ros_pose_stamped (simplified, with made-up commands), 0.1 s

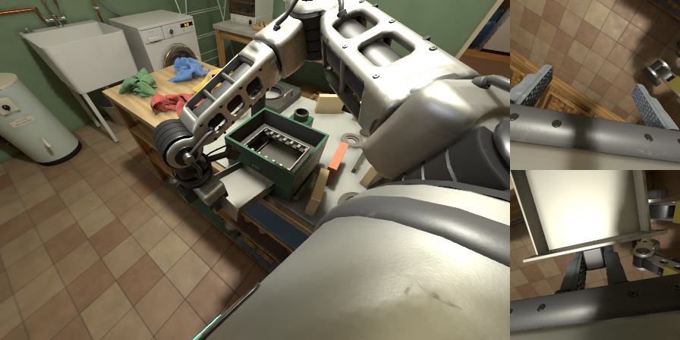R 348 -111 72, 2 -11 -99, -99 -13 0, 24. L 406 238 289, 26 0 -97, -84 -50 -23, 110. Base. Head -38 50. Camera 100 -48 473, 50 -40 -76, -62 -78 0
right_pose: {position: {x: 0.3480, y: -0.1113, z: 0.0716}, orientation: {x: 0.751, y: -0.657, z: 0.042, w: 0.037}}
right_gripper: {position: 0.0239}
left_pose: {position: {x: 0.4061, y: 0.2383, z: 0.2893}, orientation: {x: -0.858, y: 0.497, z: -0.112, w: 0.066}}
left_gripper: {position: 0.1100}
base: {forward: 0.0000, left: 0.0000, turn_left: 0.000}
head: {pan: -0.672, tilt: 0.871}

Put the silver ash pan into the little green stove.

right_pose: {position: {x: 0.3459, y: -0.1261, z: 0.0676}, orientation: {x: 0.765, y: -0.640, z: 0.056, w: 0.044}}
right_gripper: {position: 0.0000}
